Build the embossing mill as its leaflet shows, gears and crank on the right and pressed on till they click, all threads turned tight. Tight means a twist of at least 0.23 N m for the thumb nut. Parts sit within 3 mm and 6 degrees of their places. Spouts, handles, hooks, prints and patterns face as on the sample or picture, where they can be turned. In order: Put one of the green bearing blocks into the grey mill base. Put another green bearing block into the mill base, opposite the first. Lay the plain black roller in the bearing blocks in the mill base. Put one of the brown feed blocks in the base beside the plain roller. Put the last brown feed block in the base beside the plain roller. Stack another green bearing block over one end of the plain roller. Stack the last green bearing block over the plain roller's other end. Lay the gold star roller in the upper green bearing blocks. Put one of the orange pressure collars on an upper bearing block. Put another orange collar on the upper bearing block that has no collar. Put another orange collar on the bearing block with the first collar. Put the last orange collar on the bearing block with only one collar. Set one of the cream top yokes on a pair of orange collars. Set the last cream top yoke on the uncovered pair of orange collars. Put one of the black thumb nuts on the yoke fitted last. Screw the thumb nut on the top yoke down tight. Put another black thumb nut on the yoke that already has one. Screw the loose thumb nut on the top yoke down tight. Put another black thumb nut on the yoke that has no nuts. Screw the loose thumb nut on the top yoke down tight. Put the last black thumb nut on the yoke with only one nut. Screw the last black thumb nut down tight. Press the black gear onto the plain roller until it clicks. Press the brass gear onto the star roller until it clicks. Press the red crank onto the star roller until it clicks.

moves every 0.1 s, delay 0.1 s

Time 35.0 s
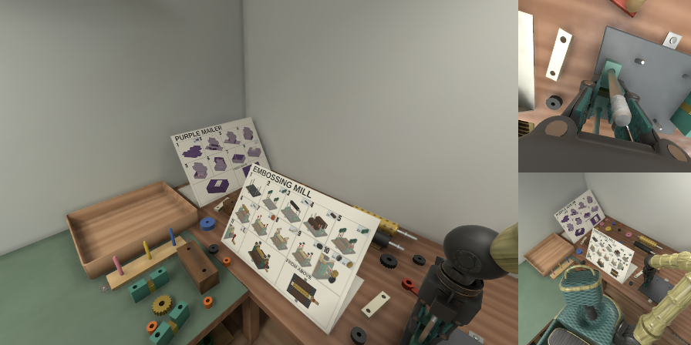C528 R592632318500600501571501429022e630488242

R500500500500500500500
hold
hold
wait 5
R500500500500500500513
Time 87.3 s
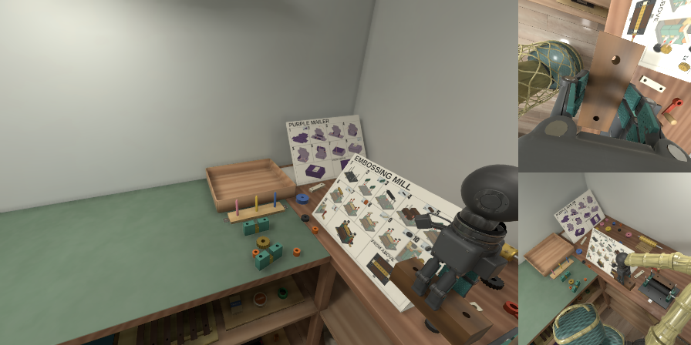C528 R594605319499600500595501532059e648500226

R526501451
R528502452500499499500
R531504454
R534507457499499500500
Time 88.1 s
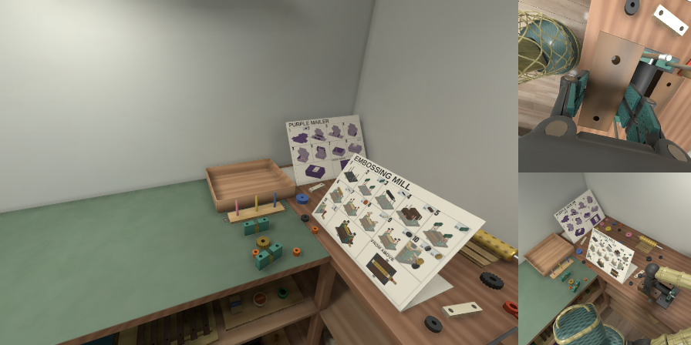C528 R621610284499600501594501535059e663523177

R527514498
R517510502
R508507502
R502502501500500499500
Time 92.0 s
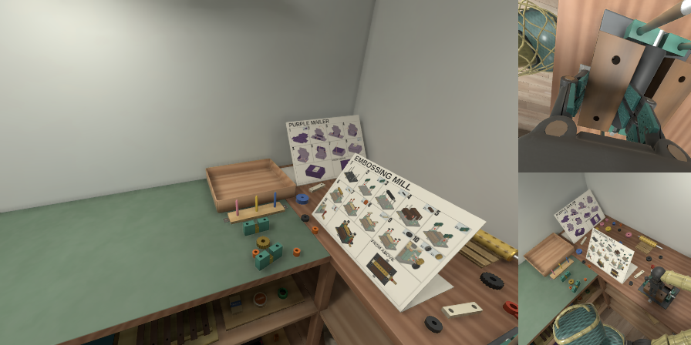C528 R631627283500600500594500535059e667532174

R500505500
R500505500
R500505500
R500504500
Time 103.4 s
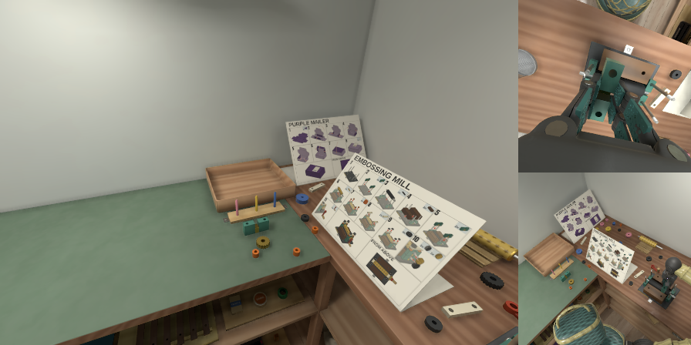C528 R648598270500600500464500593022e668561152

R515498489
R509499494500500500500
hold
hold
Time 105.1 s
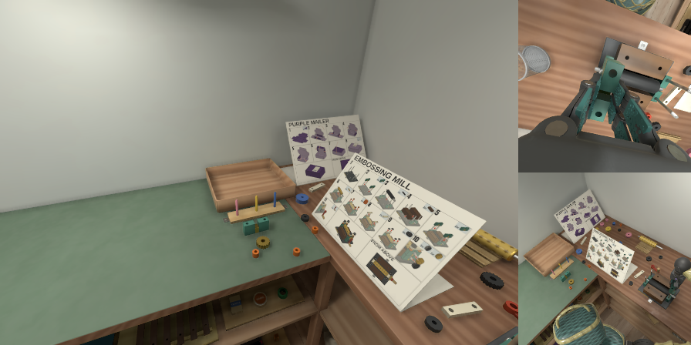C528 R654598265500600500464500593022e667565148

R500502504
R500503502
R499504501
R499505500
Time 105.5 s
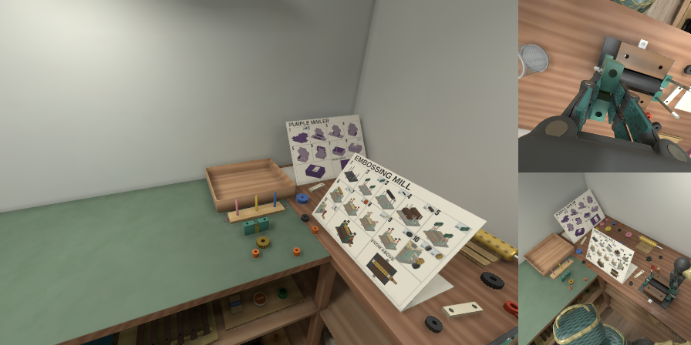C528 R654600266500600500464500593022e668564149

R499505500500501500500
R500505500500501501500
R501506499501500502500
R502508499501500503500
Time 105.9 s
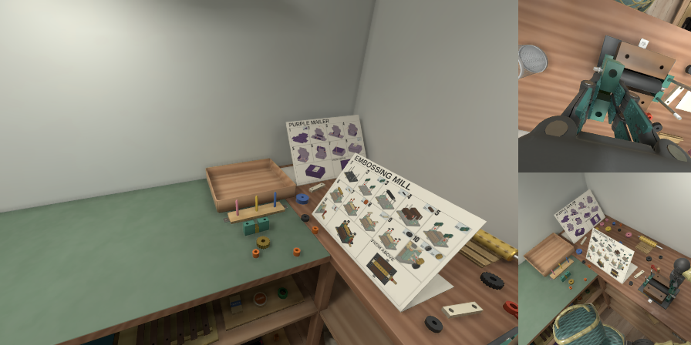C528 R654601266499600501465499594022e668566148

R499500501499500499500
hold
hold
hold
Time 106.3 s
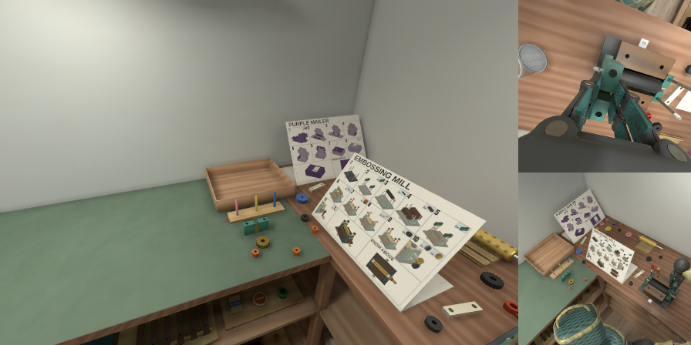C528 R654600266500600500465500594022e667564148

R499500499500500500500
hold
hold
R499497501
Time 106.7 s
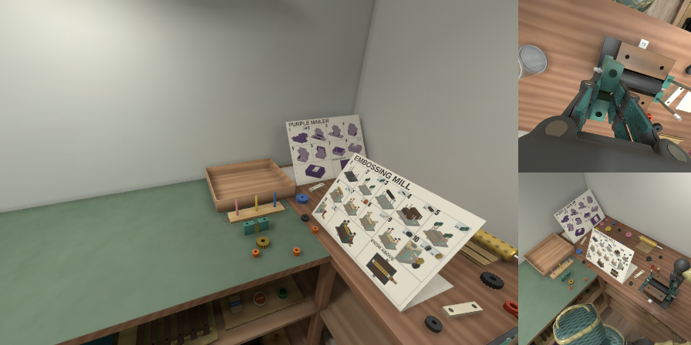C528 R654601266500600500465500594022e668565148

R499495500
R500495500
R499496500
hold
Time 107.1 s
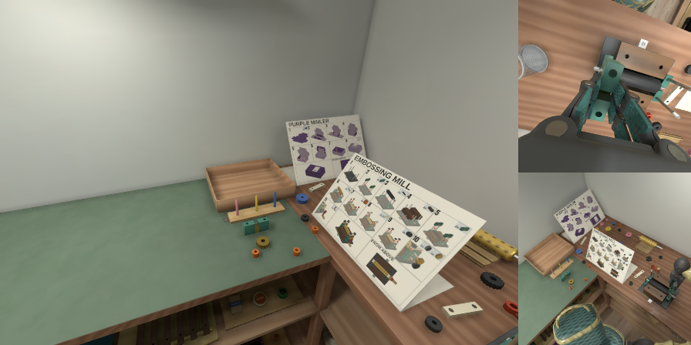C528 R654599266500600500465500594022e668564149

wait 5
R500500501
R500501501499500500500
R499503500
R499504500
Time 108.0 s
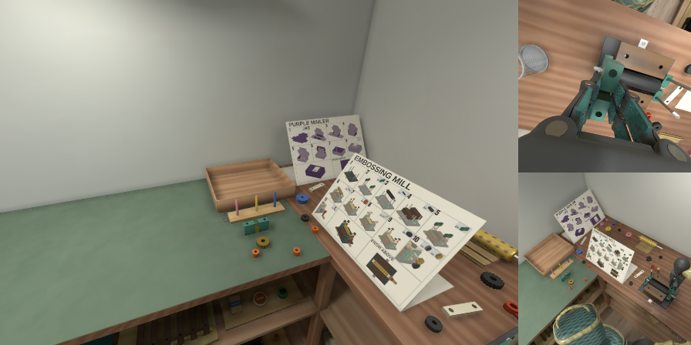C528 R654599266500600500465500594022e668564149

R499504500
R500504501499500501500
R501506503497500501500
R501505503497500501500
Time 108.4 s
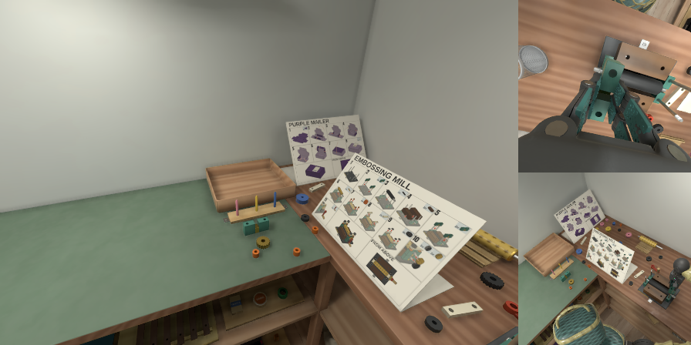C528 R654602266499600499465501594022e668564149

R501504503498500500500
R501504503499500500500
R501505503
R501505502501499499500
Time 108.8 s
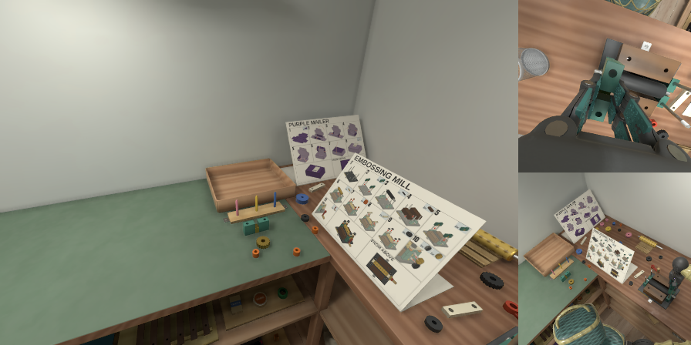C528 R654604267497600494465505594022e669562152

R501504501503499498500
R500503500504500498500
R501501501503500499500
R501500501
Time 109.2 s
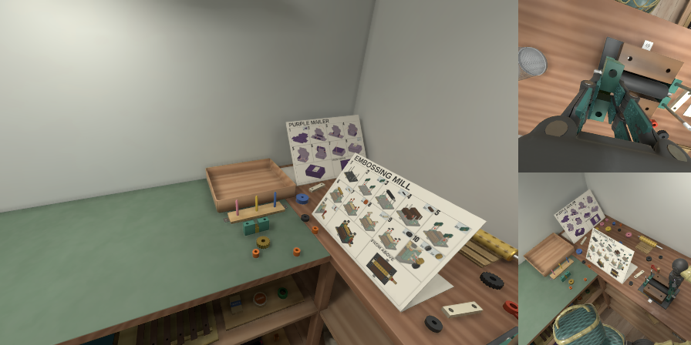C528 R654606266499600497465503594022e668565150

hold
hold
R500505501501499499500
R500513500502499499500
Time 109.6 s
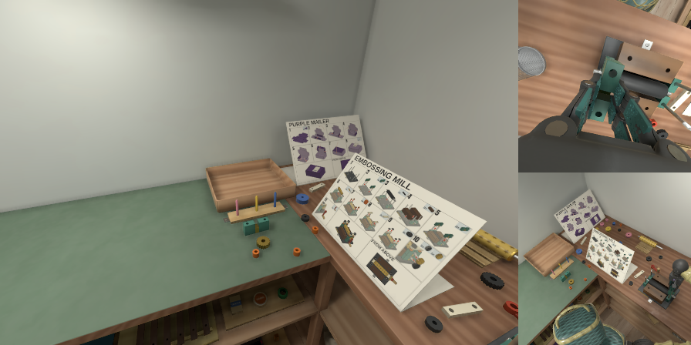C528 R654606266499600497465502594022e668565150

R500522500502500499500
R500527500
R500528501
R501526500
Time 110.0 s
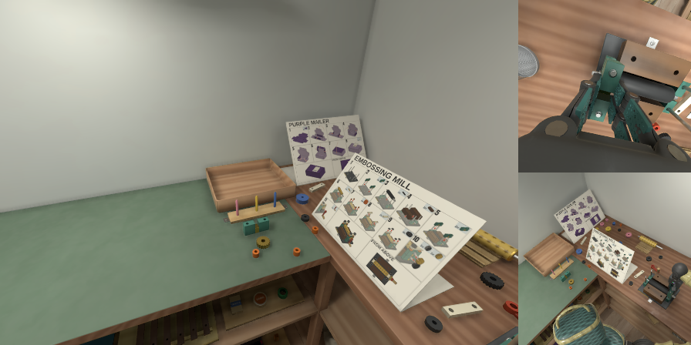C528 R654615266500600499465501594022e668568148

R501519501
R501512501
hold
R501501501
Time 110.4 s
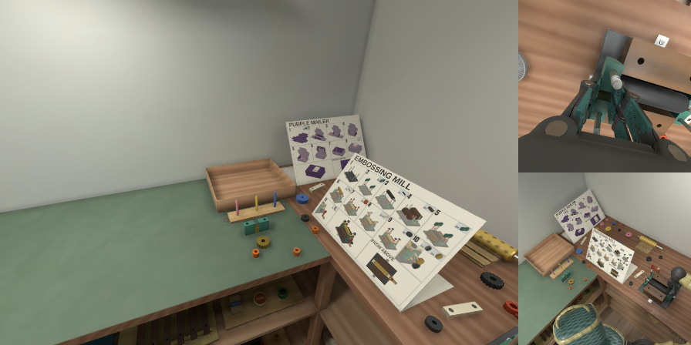C528 R654624266500600499465501594022e668571147

hold
hold
R500500501
hold
hold
hold
R500499500
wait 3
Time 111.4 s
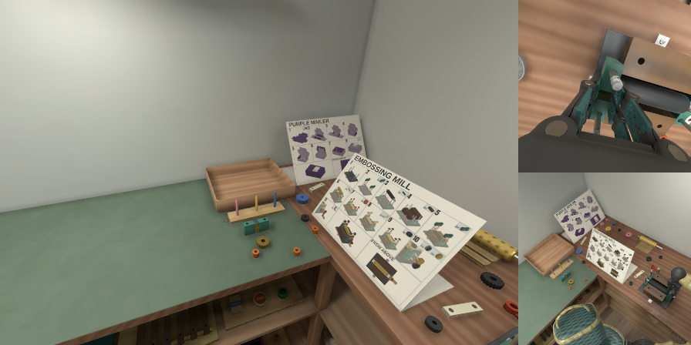C528 R654624266500600499465501594022e668571147

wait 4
R499500500500500500513
hold
hold
hold
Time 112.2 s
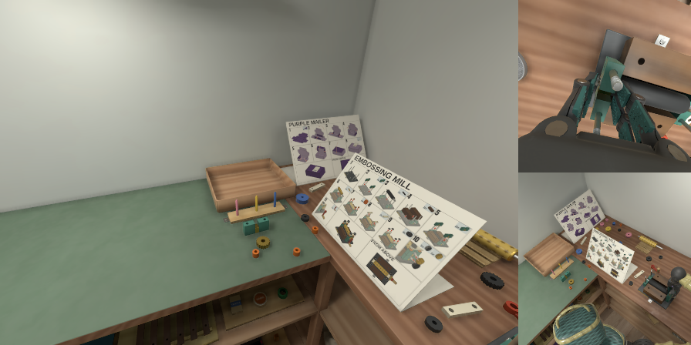C528 R654624266500600499465501594035e668571147

R500499501
R500496501
R500491500
R500480500
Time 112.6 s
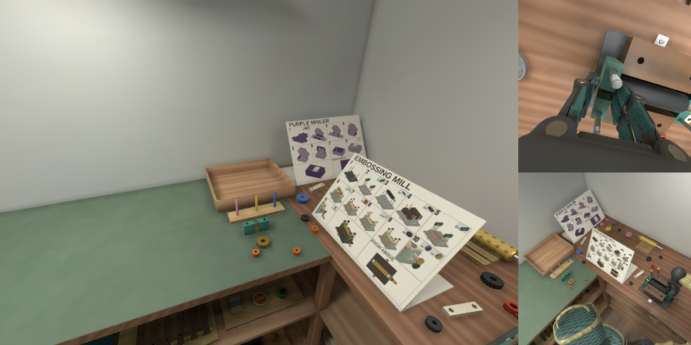C528 R654623266500600499465501594035e668570147

R499470500
R498465501
R497465503
R492470508500500499500
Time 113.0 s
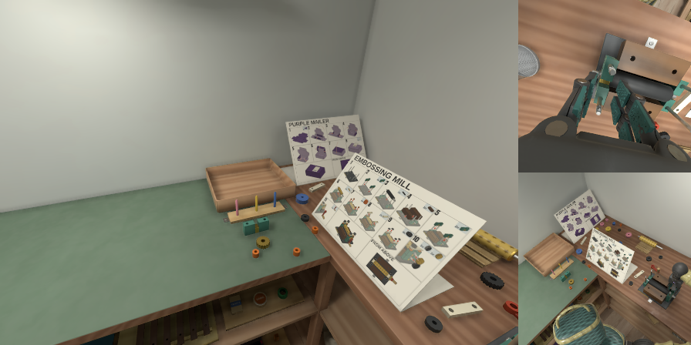C528 R653608266500600499465501594035e668566148

R485475514501500499510
R476480522501500499500
R468482529501500498500
R462486534501500497500
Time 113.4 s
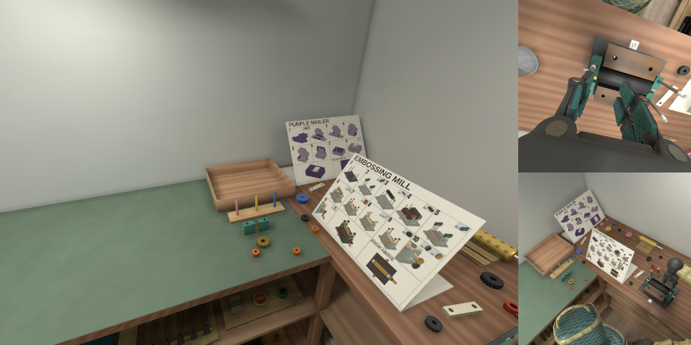C528 R646600273502600501465500594045e669558154

R459491537502500497500
R459498538503500497500
R459505537503500497500e499467550
R459512537502500497500
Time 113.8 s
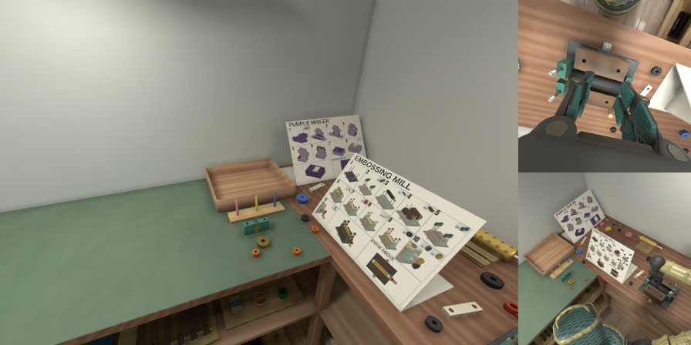C528 R627598291508600503465500594045e669535178

R460516537502500497500
R460518537502499498500
R460519537502499498500
R461518537502500498500
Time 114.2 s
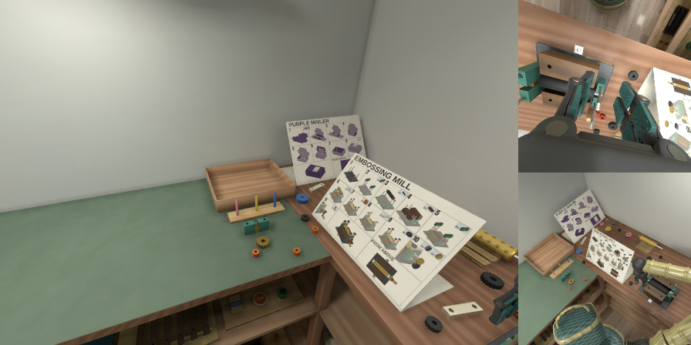C528 R610605306512599505464500593045e666523204

R461517537502500499500
R460516538502500499500
R460515538e482492562
R459514538502500500500
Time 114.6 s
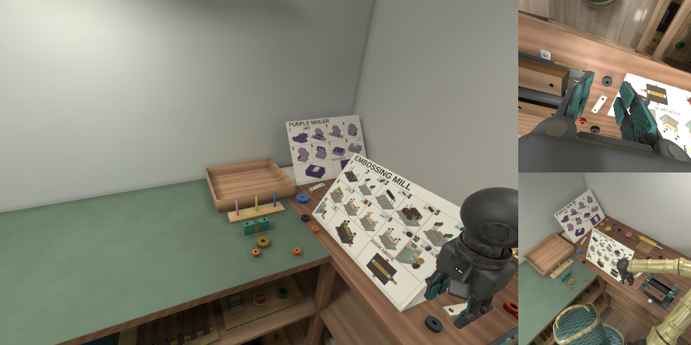C528 R595611320515599506465499594045e660517225

R460514538
R459512538
R459511539
R459510539
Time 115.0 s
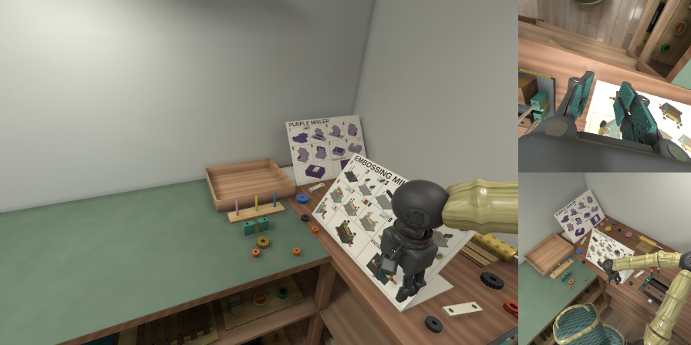C528 R578616336515599507465499594045e650514250

R459509539
R459509539500500501500
R459508539500500502500
R459508539500500502500
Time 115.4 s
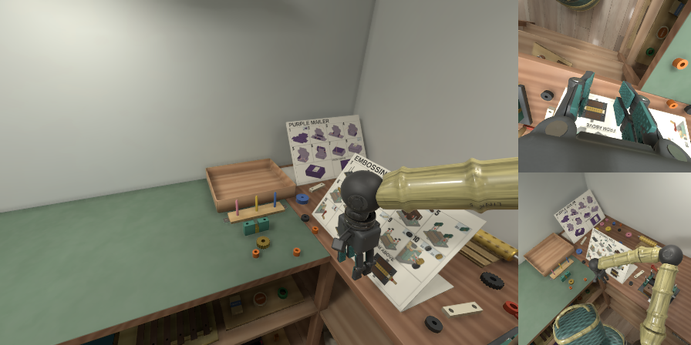C528 R558621355514599506465499594045e633516278

R460507539500499502500
R459507539500499503500
R458506539500500503500
R459506539499500503500
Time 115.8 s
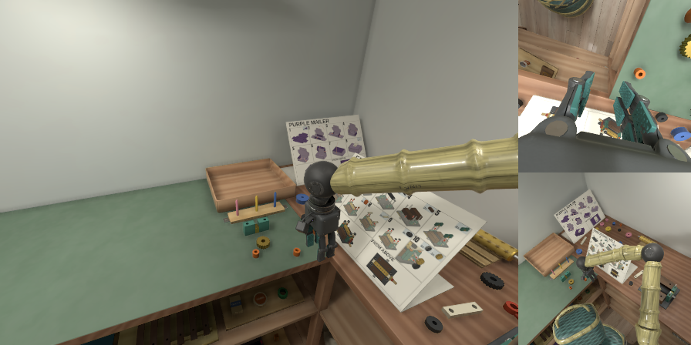C528 R541624371511599505464499593045e619522295

R459505539499500504500
R460505539499500504500
R460505539499500504500
R459505539499500504500
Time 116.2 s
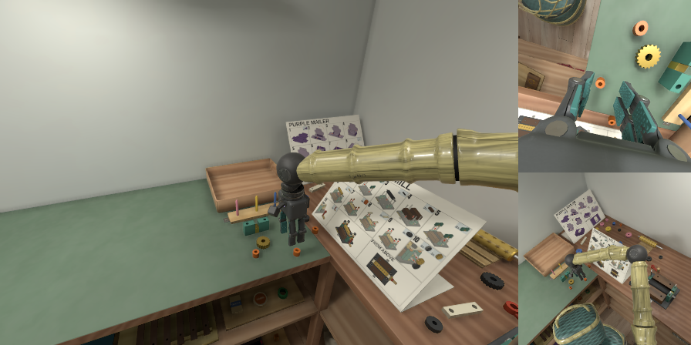C528 R525626385506600502465500593045e607528306

R460505539499500504500
R462505538500500503500
R464505535500500502500
R469505530500500502500
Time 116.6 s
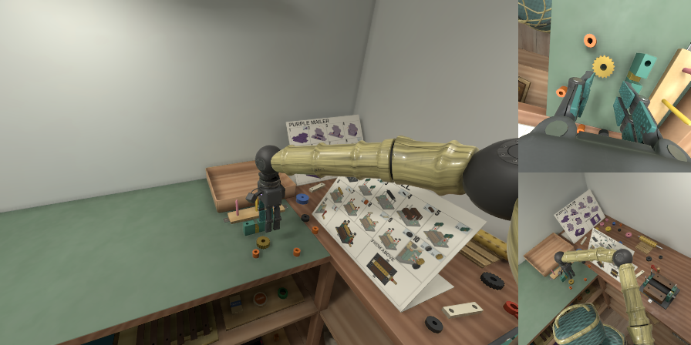C528 R506628403501600499465501593045e586541320

R477505524
R486504516
R493503509
hold
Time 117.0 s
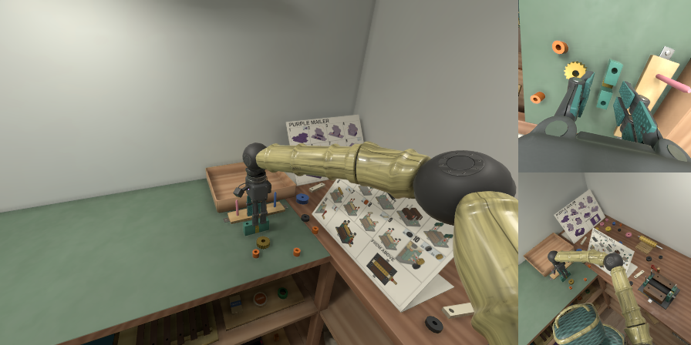C528 R499630410500600499465501593045e578546323

hold
R500500500
Re498496499
hold
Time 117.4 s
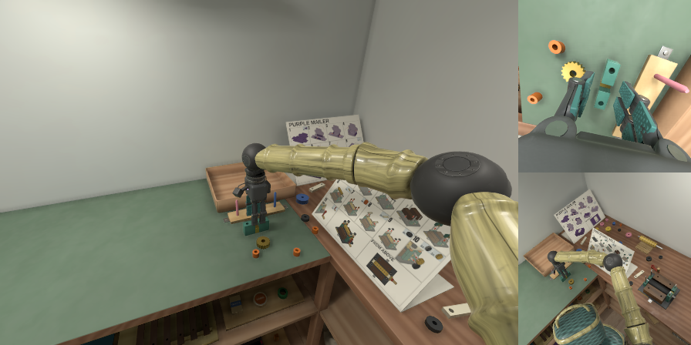C528 R499630411500600500465500594045e577547324

hold
hold
hold
R501500500
hold
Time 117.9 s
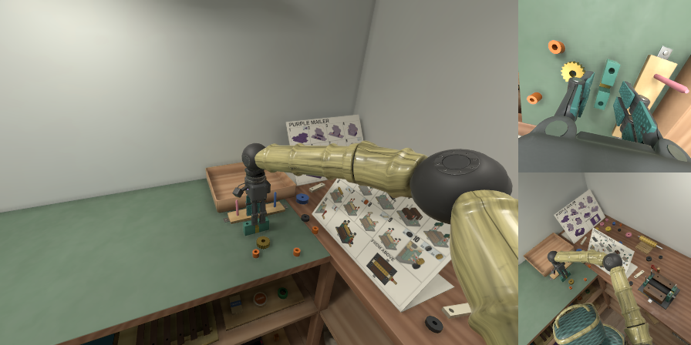C528 R499630411500600500465500594045e577546324

hold
hold
hold
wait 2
R501505502
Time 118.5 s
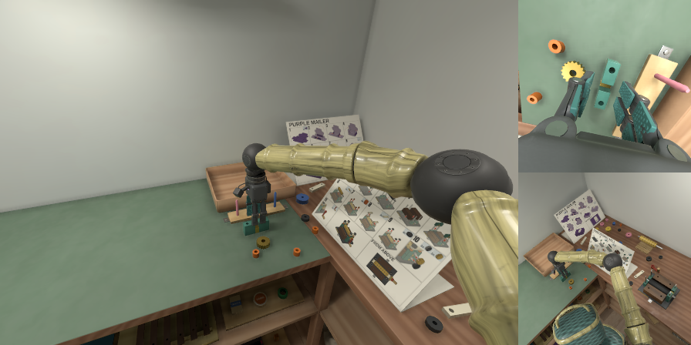C528 R499630411500600500465500594045e577546324

R501510503
R501517503
R500519501
R500516500
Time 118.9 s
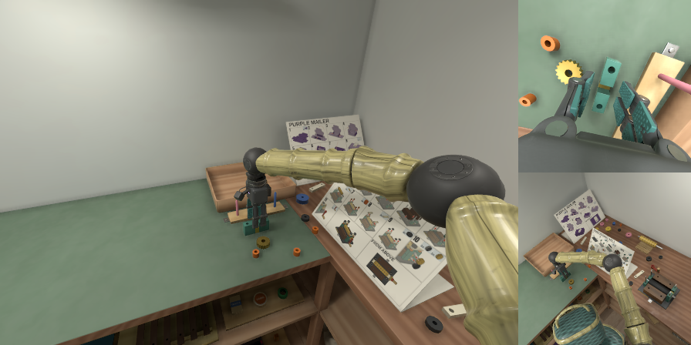C528 R499636412500600499465501593045e577550325

R500510500
R500505500
hold
R500500500500500500465
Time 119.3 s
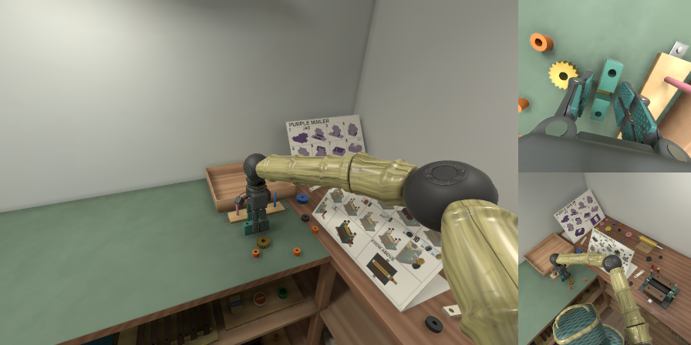C528 R499639412500600500465500594045e577551325

hold
hold
hold
hold
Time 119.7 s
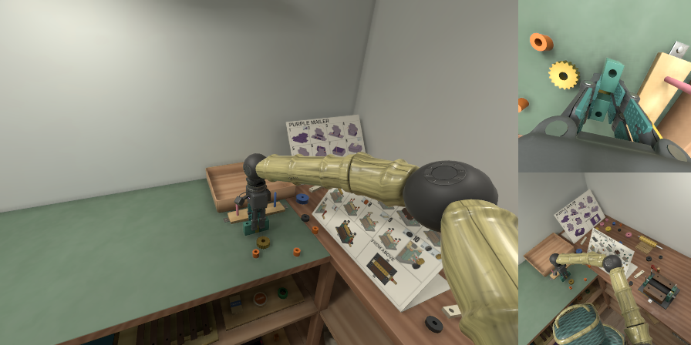C528 R499639412500600500465500593022e577551325

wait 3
R501497499
R502493498
R507488494
R514484489
